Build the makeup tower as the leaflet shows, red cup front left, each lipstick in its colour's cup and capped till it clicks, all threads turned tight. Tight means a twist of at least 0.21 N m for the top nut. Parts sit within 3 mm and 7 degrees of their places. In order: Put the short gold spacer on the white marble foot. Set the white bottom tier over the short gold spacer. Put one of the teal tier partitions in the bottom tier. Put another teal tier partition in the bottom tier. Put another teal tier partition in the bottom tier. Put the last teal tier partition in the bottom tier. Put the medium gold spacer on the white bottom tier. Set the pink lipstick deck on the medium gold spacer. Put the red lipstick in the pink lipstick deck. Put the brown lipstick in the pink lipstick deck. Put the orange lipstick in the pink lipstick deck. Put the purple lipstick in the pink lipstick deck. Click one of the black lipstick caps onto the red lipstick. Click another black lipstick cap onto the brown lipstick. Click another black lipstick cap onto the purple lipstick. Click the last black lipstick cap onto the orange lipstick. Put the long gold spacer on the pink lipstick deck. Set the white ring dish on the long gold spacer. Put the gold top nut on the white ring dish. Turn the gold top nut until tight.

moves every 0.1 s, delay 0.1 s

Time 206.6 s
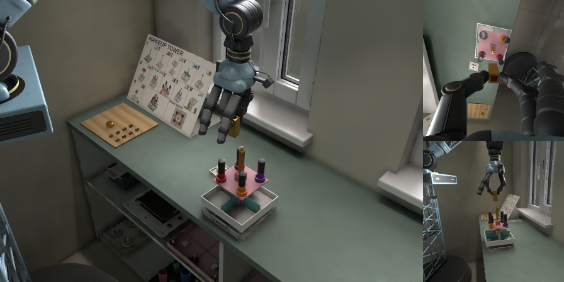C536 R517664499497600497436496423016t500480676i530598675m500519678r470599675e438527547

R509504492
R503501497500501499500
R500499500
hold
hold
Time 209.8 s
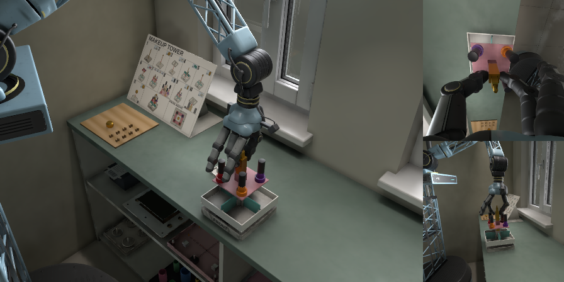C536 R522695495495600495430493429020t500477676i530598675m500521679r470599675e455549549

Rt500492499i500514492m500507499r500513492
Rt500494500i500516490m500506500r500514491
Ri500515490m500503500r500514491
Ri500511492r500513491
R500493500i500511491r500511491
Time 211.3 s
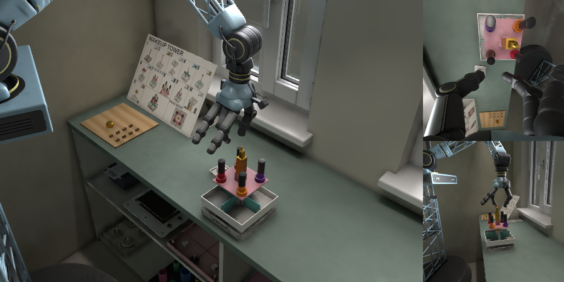C536 R517689515495600496426494433036t500469676i530623659m500528678r470624657e442544558

R489552535501503499500
R490552534501502499500e500535518
R491553533501502499500e500536517
R491551531501502499500e501535514
R492548529501503499500
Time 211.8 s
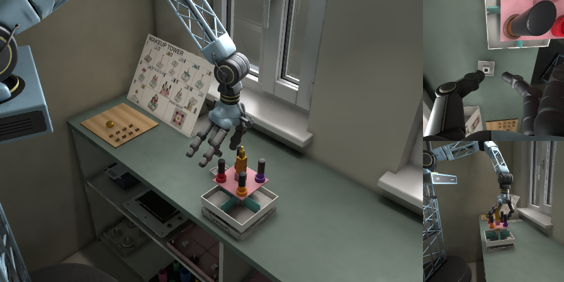C536 R511717534496600497423495437036t500469676i530623659m500528678r470625657e443561568

R494540523
R495530516501501499500
R498517509
hold
R500500500500500499500
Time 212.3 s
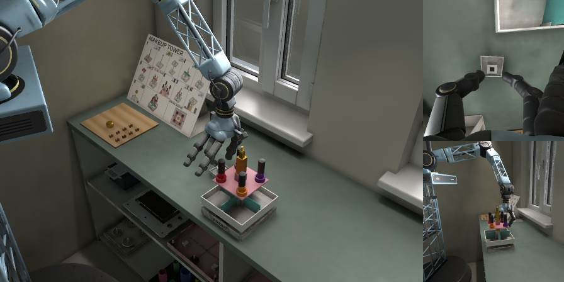C536 R509733543497600498421496438036t500469676i530623659m500528678r470625657e443575572

R500499500
hold
R501504500
R501511500
R501517500
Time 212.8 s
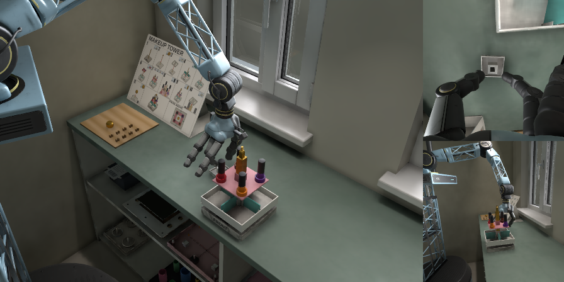C536 R509734543497600498421497439036t500469676i530623659m500528678r470625657e443575572

R501519500t500501500i500502498m500499500e505516500
R500517500t500504500m500495500e503514501
R499513500t500505500m500494500e503510500
R500508500t500505500m500494500e502507500
R500504500t500505500m500494500
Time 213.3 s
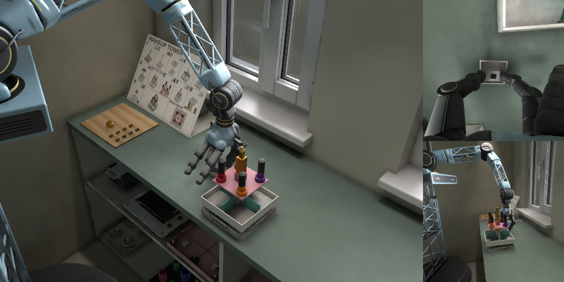C536 R510742543497600498421496439028t500472676i530622659m500524678r470625657e446582572

Rt500505500m500499500
Rt500505500
Rt500505500
R500501500t500502499i500502498m500492498r500499501
Rt500506497i500499501m500483494r500495504
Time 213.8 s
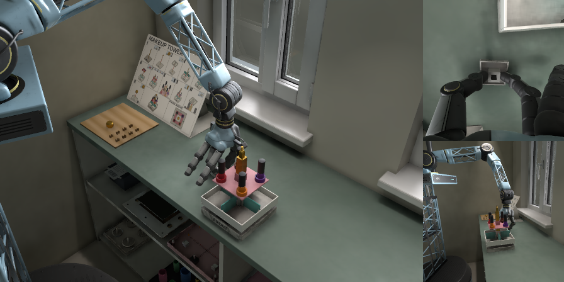C536 R510743543497600498421497439023t500477676i530622659m500524679r470625657e446583572

R499493500t500511495i500495504m500475490r500493506
R500482500t500513495i500492506r500493506
R500466500t500514495i500491507r500492506
R500452498i500492506r500492506e487464500
R502442494500499500500i500492505r500492506e485458498
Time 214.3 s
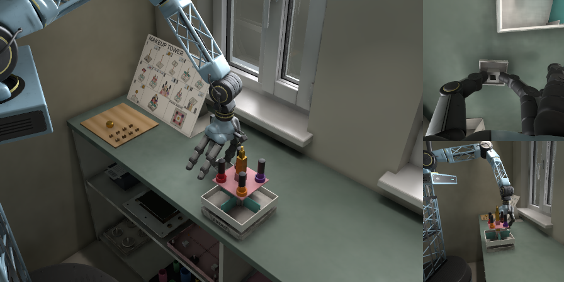C536 R509733543498600498421497438020t500477675i530614666m500520678r470615665e444577572

R504438488i500495504r500492505e486457495
R505438482500498501500i500496503r500492505e488457491
R507440476i500495503r500493504e491459487
R508442470499498501500i500498501r500493504e494462484
R509444466499497501500i500501499r500494503e496464482
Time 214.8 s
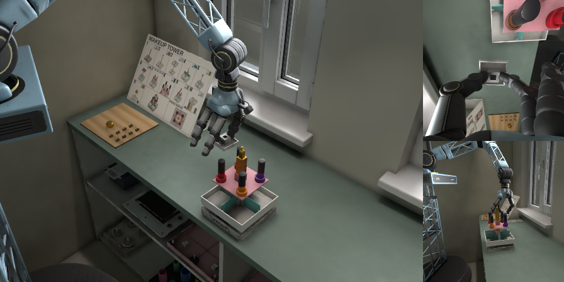C536 R512702535498600499423498437020t500477675i530605672m500520678r470604672e437554568

R510446463500497501500i500499500r500495503e499466480
R511449459500497501500i500497501r500496502
R512452456499497501500
R513456453499496500500i500495502
R513466451500496500500i500494503r500498500
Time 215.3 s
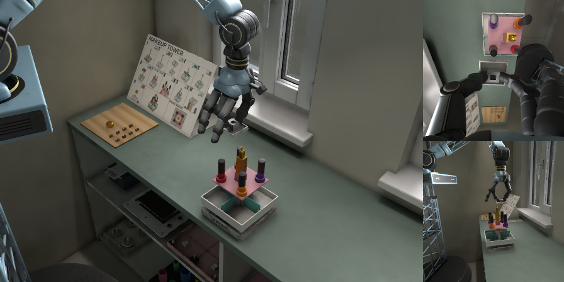C536 R517675514498600498427497432020t500477675i530602673m500520678r470598675e437536557

R513479450500496501500e518491476
R511496460500497501500t500514495i500495502r500498501
R507512478
R502515492
R500508498
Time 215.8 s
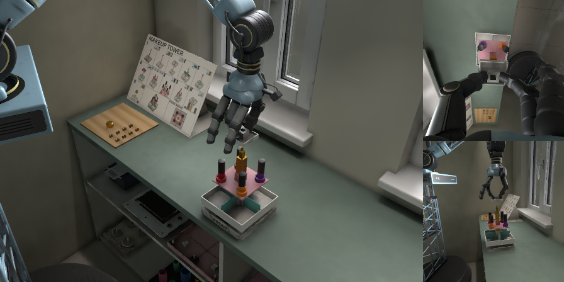C536 R522671495497600498430497428020t500477675i530594676m500520678r470596676e445531545

hold
hold
R500501500
R500506500499499499500
R500512500499499498500
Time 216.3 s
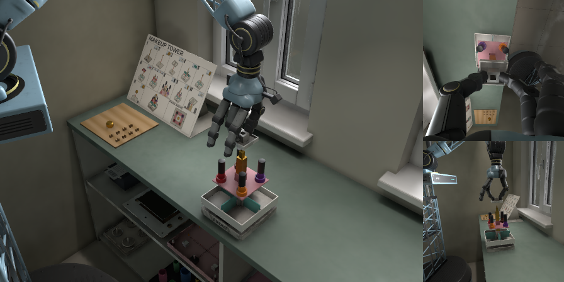C536 R522672495497600498430497428020t500477675i530594676m500520678r470595677e446533545

R499514500
R499514499
R500513499
R500513500
R500513500
